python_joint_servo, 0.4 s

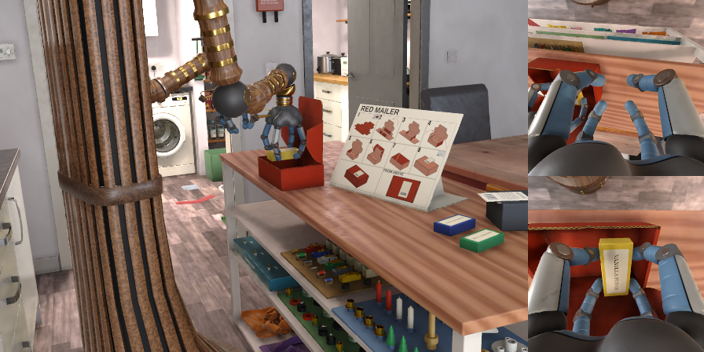R joints 2 8 -31 94 9 -95 3, 554 9 97, 4 12 -99, 90 44 9, 73, tips 0 -47 178, 45 0 178, 0 45 178, -46 -1 178. L joints -8 -8 9 121 13 -103 -58, 503 201 180, 16 -19 -97, -47 85 -24, 60, tips 0 40 179, 40 0 179, 0 -39 179, -39 0 179. Torso joints 666. Base. Camera -727 -1536 512, 59 77 -24, 79 -62 -5
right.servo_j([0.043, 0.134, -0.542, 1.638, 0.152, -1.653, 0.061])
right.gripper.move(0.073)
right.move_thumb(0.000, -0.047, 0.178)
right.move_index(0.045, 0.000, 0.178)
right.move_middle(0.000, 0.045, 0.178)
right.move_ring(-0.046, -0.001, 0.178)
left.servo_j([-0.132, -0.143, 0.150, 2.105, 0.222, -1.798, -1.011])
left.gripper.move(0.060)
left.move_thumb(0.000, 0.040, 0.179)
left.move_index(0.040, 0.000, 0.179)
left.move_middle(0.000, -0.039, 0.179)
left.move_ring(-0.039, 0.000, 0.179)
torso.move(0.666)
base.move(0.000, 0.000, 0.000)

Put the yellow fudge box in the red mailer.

right.servo_j([0.035, 0.136, -0.539, 1.518, 0.152, -1.533, 0.049])
right.gripper.move(0.058)
right.move_thumb(0.000, -0.041, 0.176)
right.move_index(0.037, -0.006, 0.176)
right.move_middle(-0.005, 0.038, 0.176)
right.move_ring(-0.036, 0.003, 0.175)
left.move_thumb(0.000, 0.039, 0.179)
left.move_index(0.039, 0.000, 0.178)
